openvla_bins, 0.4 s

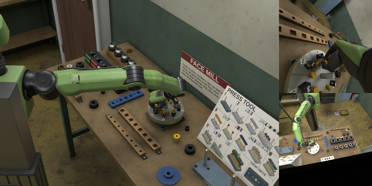R 88 72 1812, 5 50 86, -98 -13 13, 8, tips 12 31 124, 16 62 126, 6 45 63, -11 43 56. Base. Camera 2063, -1 -78 -62

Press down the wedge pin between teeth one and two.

136 109 110 103 137 153 7 130 132 129 129 123 128 128 127 136 129 126 133 128 128 128
